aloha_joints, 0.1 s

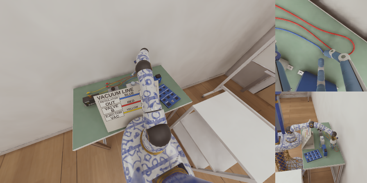R joints 8 65 -25 50 28 69 59, 662 -182 35, 2 6 -100, 2 -100 -6, 85, tips 0 -116 123, 15 9 147, -15 8 147. Torso joints 583. Base. Head -22 54. Camera 8 124 718, 55 -22 -81, -37 -93 0
[0.146, 1.143, -0.435, 0.872, 0.496, 1.210, 1.022, 0.60, 0.000, -0.116, 0.123, 0.015, 0.009, 0.147, -0.015, 0.008, 0.147, 0.583, 0.000, 0.000, 0.000, -0.384, 0.941]

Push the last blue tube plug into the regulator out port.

[0.150, 1.160, -0.431, 0.862, 0.498, 1.202, 1.022, 0.59, 0.000, -0.116, 0.123, 0.015, 0.009, 0.147, -0.015, 0.008, 0.147, 0.583, 0.000, 0.000, 0.000, -0.383, 0.940]
